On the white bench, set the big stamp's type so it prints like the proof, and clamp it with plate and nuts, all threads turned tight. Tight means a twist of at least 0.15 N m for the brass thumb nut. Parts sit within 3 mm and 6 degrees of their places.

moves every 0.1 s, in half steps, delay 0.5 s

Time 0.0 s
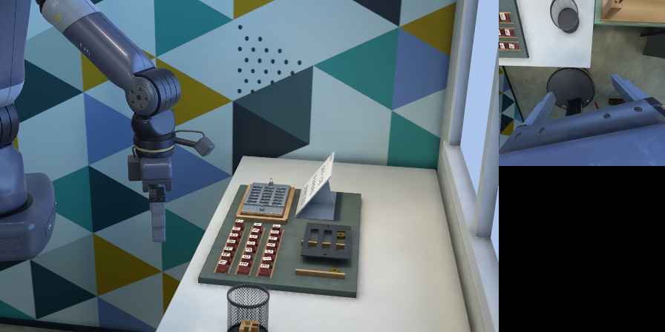C521 R466638531500600499518499402110e408525561

hold
B501503498
B503510494
B506520489
B509531483
B512540478
B514547474
B517553471
B518558468
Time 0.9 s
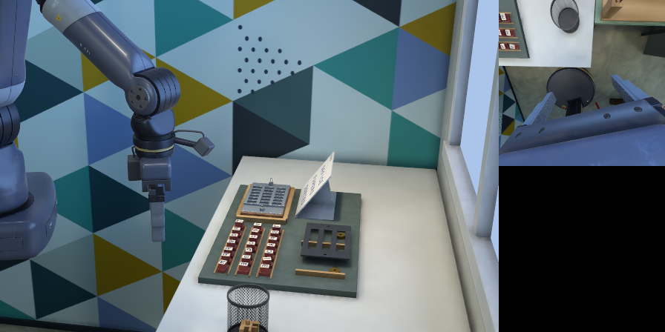C521 R465638532500600500517500401110e409525563

B520562465
B520564464
R500500500 B520563464
B520561466
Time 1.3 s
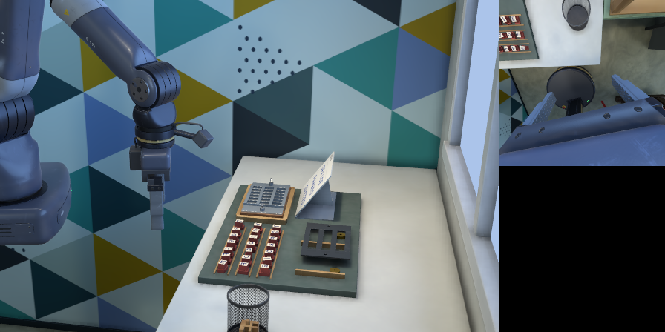C521 R464638544500600500510500400110e410525577

B519558468
B516553471
B514546474
B512538478
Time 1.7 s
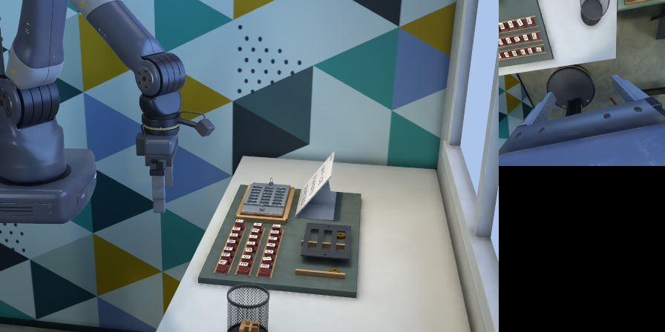C521 R465638561500600499499499400110e414525599

B509529483
B506520489
B503509495
hold
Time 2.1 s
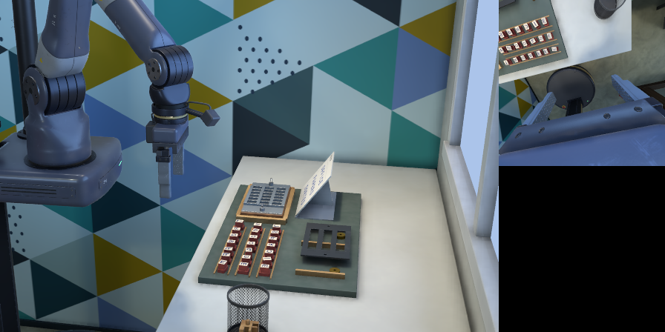C521 R466638577500600499490499401110e420525621

hold
hold
hold
R514502508500498500460
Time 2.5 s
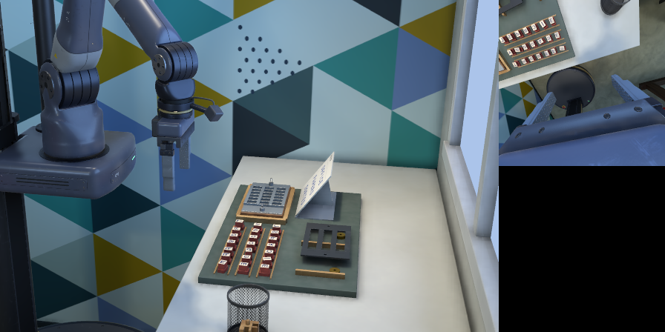C521 R468638585500600499485499401110e424525631

R533506518500496500460
R558512532500494500460
R580518544500490500460
R597522553500488500460
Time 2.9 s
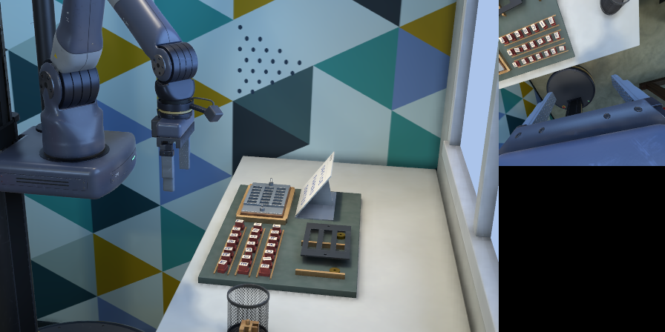C521 R468638584500600499485499401110e424525632

R605522555500488500460
R607522557501486499460
R605524558501486499464
R607524557501488499500
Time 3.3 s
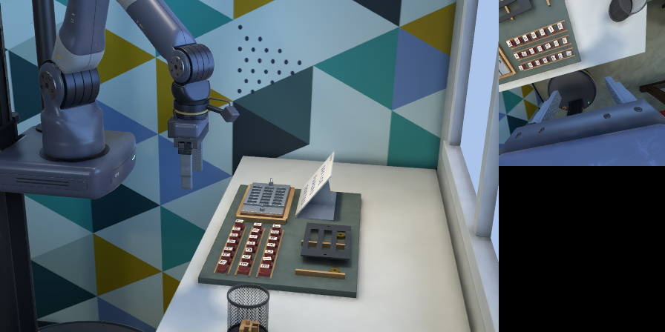C521 R477640589500600499489499401083e428526632

R605522555501488499500
R605522555501486499500
R601520554499488499500
R585518547499490499500
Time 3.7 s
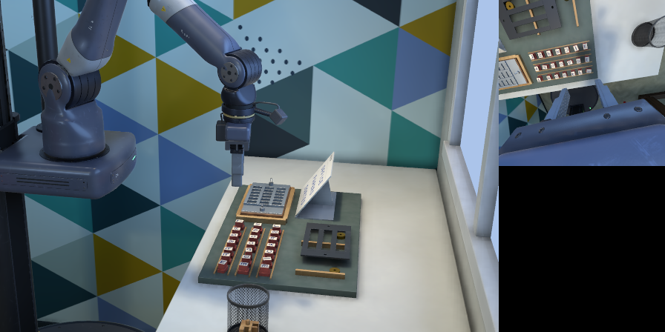C521 R501645601499600500499500400047e442532633

R565514536501492499500
R541508524501494499500
R523504514
R511500506
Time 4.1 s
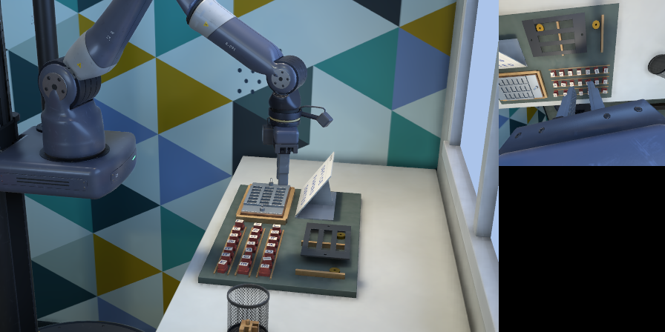C521 R524650613499600500509500400025e457542637

R507500501501498499500
hold
R500500500
hold
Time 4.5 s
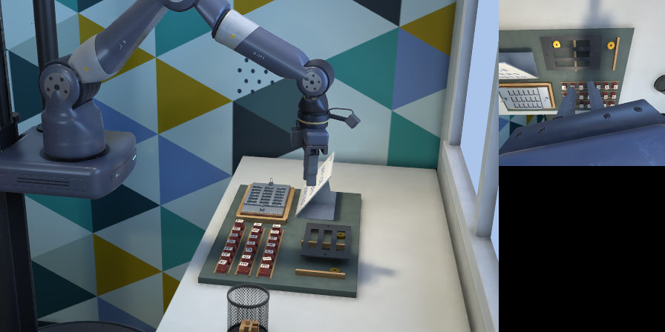C521 R537653621499600500514500401025e467551640

hold
hold
hold
hold
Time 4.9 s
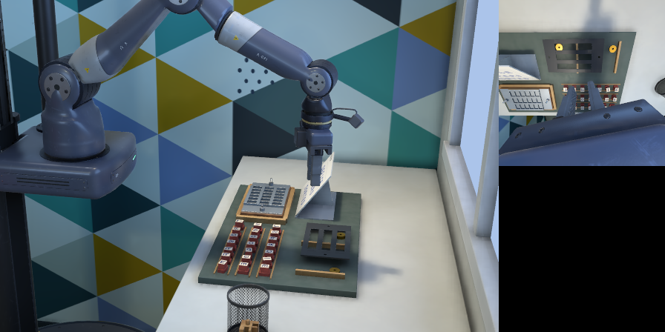C521 R539653621500600500515500401025e468552640

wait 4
R494498500
hold
R497496500
hold
hold
R484504502500490500500
R466512503500476500500
R443524506500458500500
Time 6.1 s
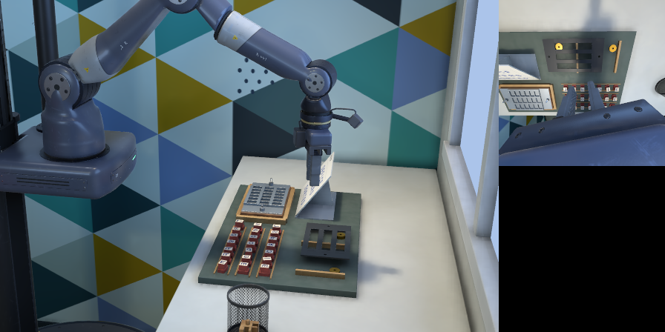C521 R538653621500600500515500401025e468552640

R427536509500440500500
R414548511500420500500
R408558511500404500500
R418562509500400500500
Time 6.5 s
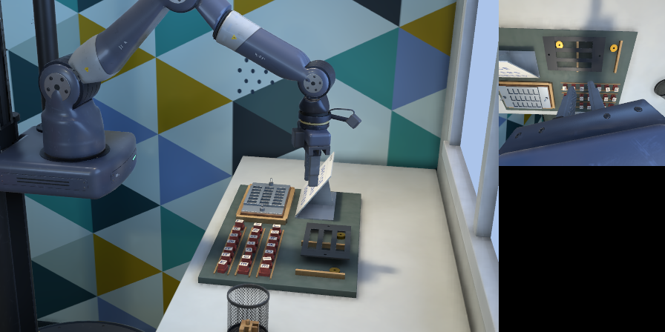C521 R536654622500600500520500402025e467552640

R435562509500404500500
R455556506500424500500
R469550503500448500500
R484536502500474500500
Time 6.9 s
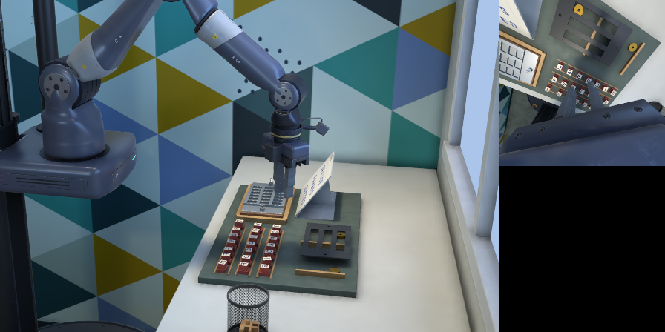C521 R520663624500600500566500425025e463546641

R492526500
R497518500
R497512500
R499506499
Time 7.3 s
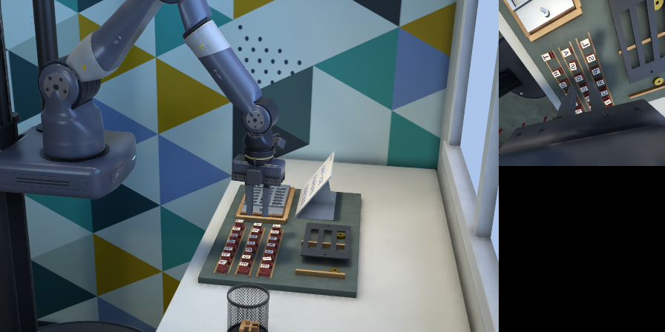C521 R508676625500600500598500479025e463547640

R499502499
R500500500
R499500501
hold
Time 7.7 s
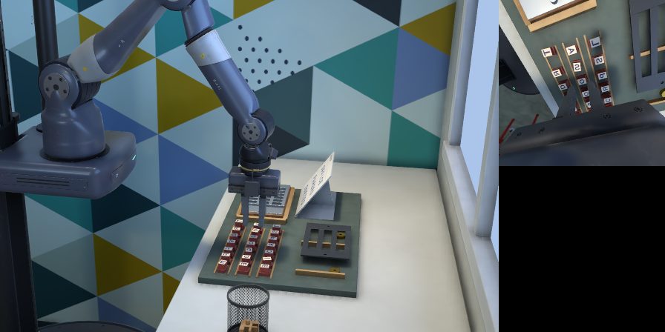C521 R506682626500600500599500486025e466550638

hold
hold
R499500499
hold
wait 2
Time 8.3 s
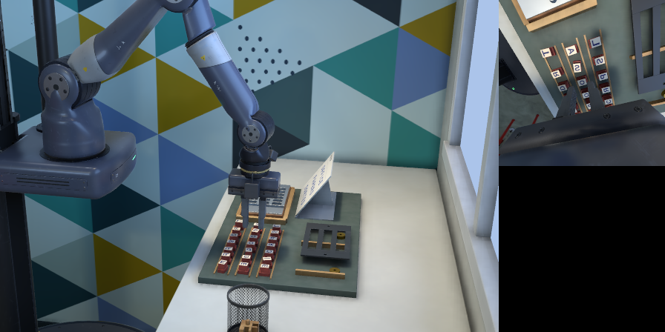C521 R506683626500600500599500485025e466551638

R499512501
R500526503
R501536501
R500536500
R497526500
R497510500
hold
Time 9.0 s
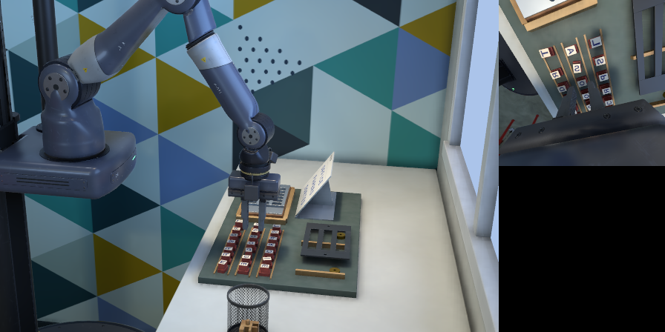C521 R506685626500600500599500485025e467552638

R500500500
R500500500501500499487
hold
hold
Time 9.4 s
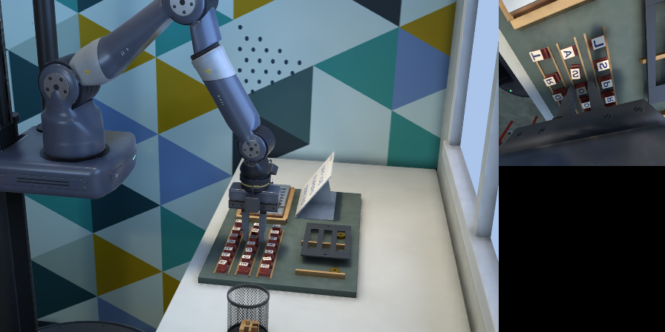C521 R507692626499600500599501485025e471557637

hold
hold
R497498500
hold
hold
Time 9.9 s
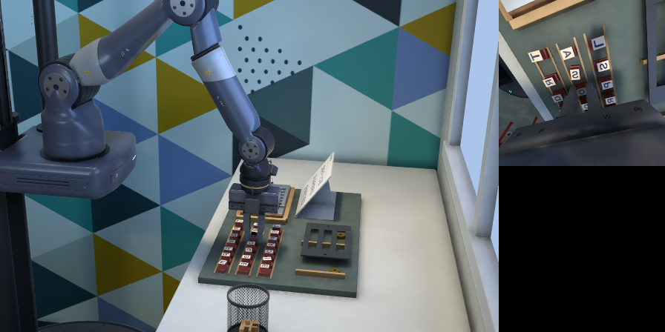C521 R507692626500600500599500485017e471558637

hold
R499482499
R500460503
R504440518
R512430542
R523446576
R534472603
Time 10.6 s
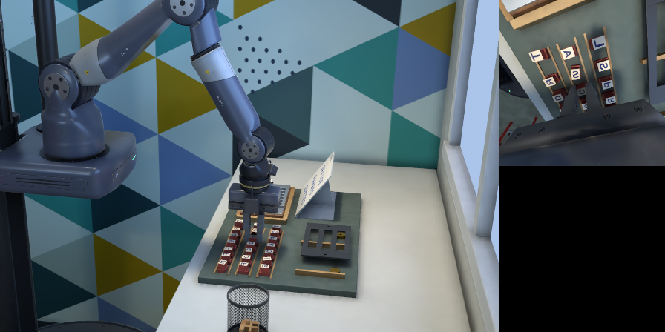C521 R507692626500600500599500485017e471558637

R538490616
R537498614500500500500
R532500604
R528502589
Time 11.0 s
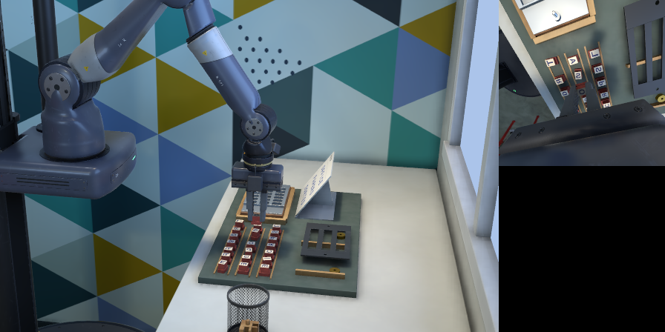C521 R509679632500600500599500485017e466550641

R518512559
R510520532
R503518511
R499514501
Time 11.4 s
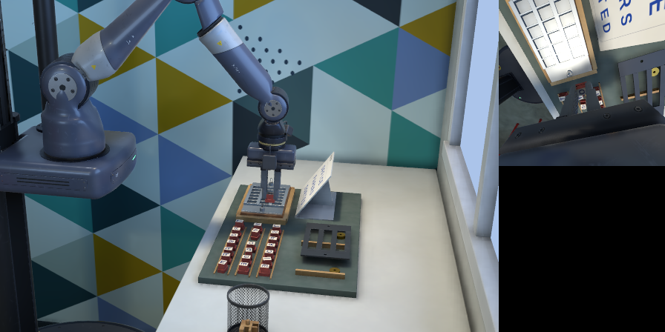C521 R517677657500600499599500485017e468549656

R499508499
R499504499
R499502499
hold
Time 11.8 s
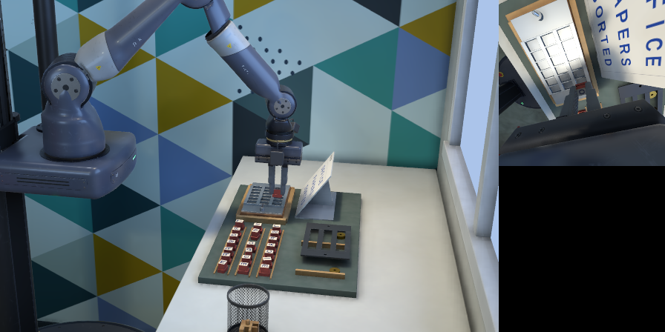C521 R521680669500600500599500485017e471553665

hold
hold
hold
R499500499
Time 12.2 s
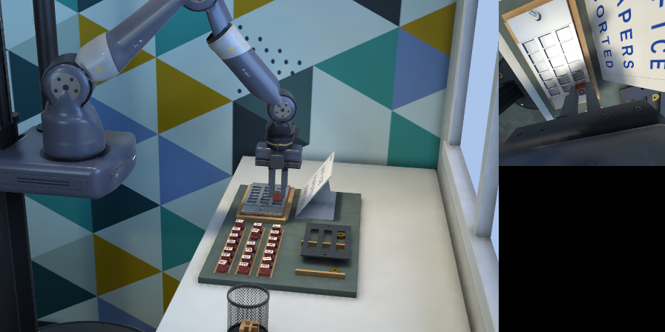C521 R521682669500600500599500485017e472555665

hold
hold
hold
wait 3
R497500497
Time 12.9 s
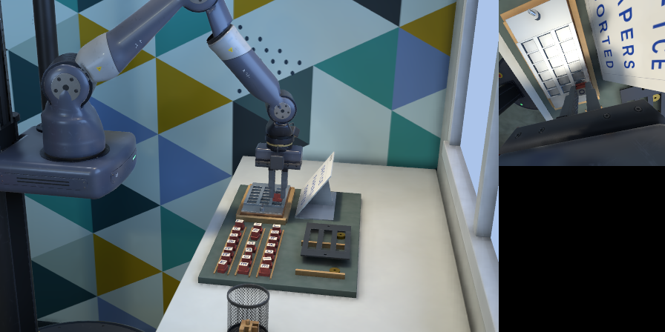C521 R521682669500600500599500485017e472555665

R496504499500498500500
R496506499
R497508500
R499508499
R499506499
R499506499
R499508499
R499506499
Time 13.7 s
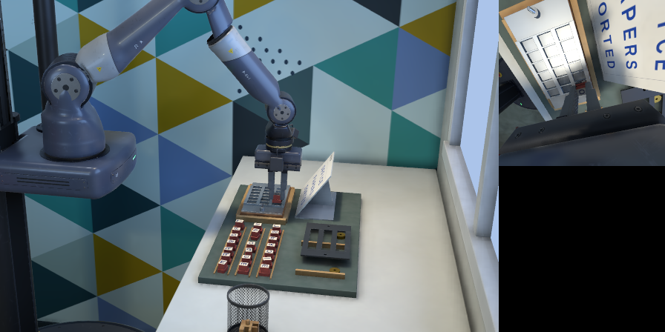C521 R521684669500600500599500486017e473556665

R499502499
hold
hold
R497500500500500500510
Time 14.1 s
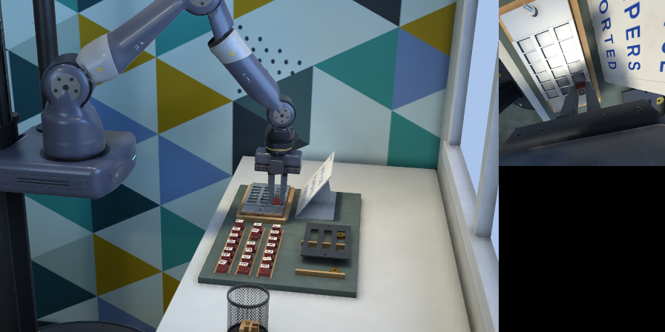C521 R521686669500600500599500486017e473557665

R497500500500500500504
hold
R499500499
R499490499500500500505
R499472499
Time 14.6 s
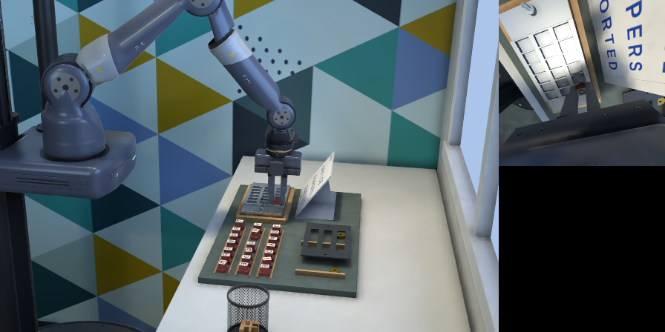C521 R521686669500600500599500486017e474558665

R490462479
R471464444
R457474413
R451486396
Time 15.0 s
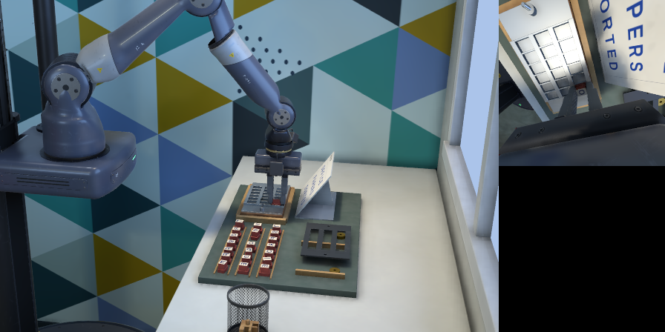C521 R521686669500600500599500486021e474558665

R445496387500502500500
R442498385
R444498386
R444498386
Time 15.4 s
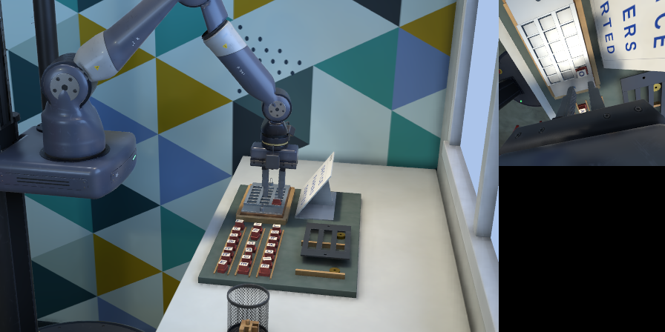C521 R517679661500600500599500486026e470552662

R448504393
R452512403
R464522425
R480530458
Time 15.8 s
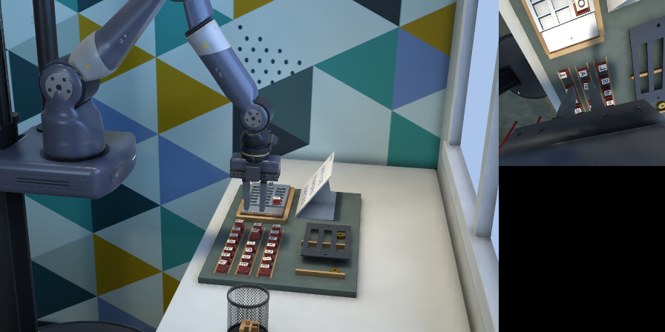C521 R505678636500600500599500485026e465547647

R491530483
R497522494
R499512499
R499506501
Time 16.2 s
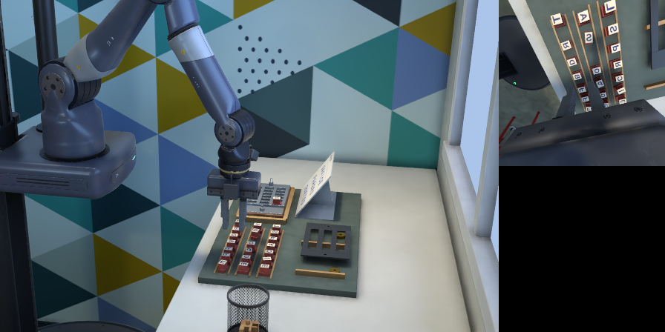C521 R494680614500600500599500485026e460546632

R499504501
hold
R500500500
hold
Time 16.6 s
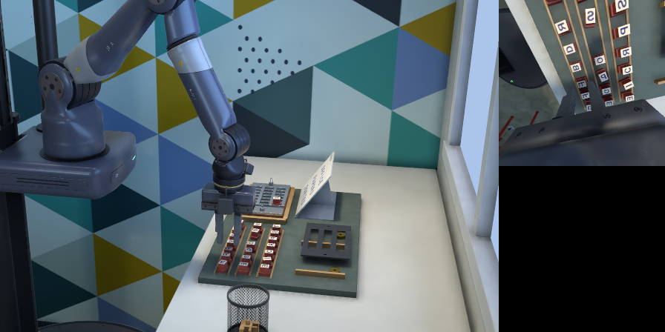C521 R493686610500600500599500485026e461550627

hold
hold
R499508501
R500516503
R500520503
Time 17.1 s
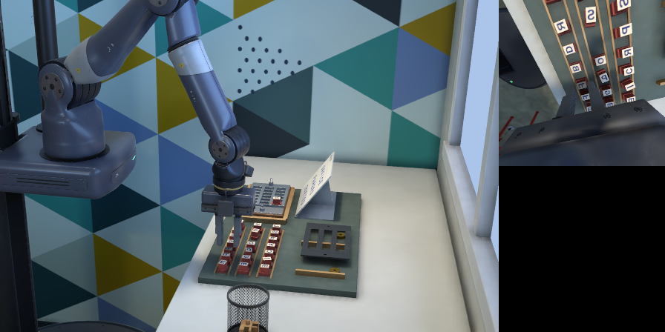C521 R493687610500600500599500485026e462551626

R500518503
R499512501
R499506499
R499502499
hold
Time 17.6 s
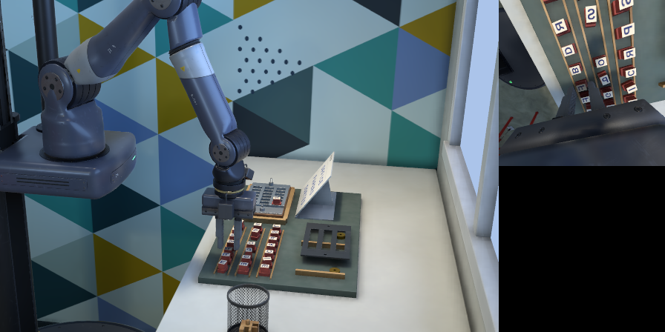C521 R493689610500600500599500485026e463553626

R499500501501500499486
hold
hold
hold
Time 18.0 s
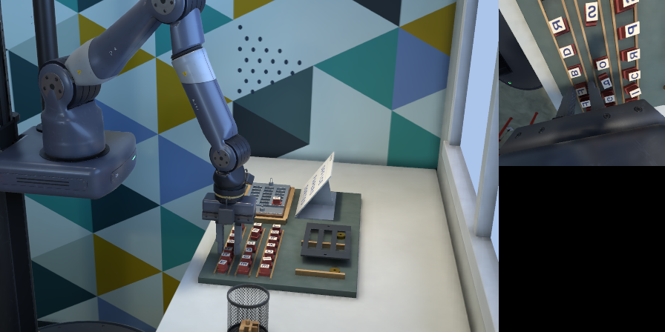C521 R493692610500600500599500485026e465555625

hold
hold
R499480499
R499460501500504500500
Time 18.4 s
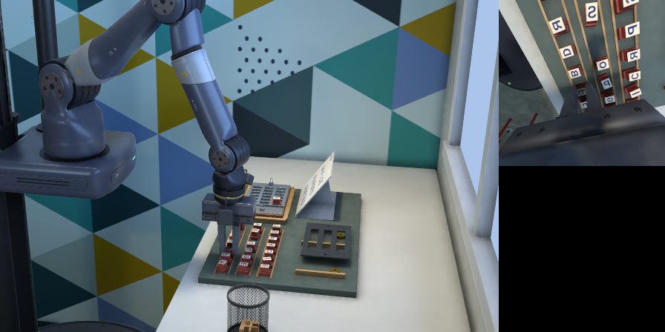C521 R493692611500600500599500485017e465555625

R503444511500530500500
R512436525500560500500
R520448548499584501500
R528468566500598503500
R532486576501604501500
R535494579501606499500
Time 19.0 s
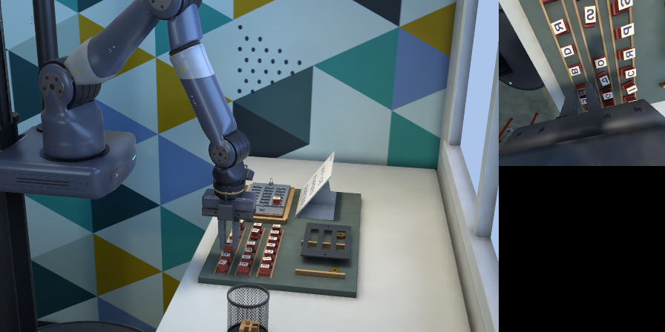C521 R493688611500600500599500484017e462552626

R535498579500608500500
R535500579500608500500
R535500579500608500500
R533500577500606500500
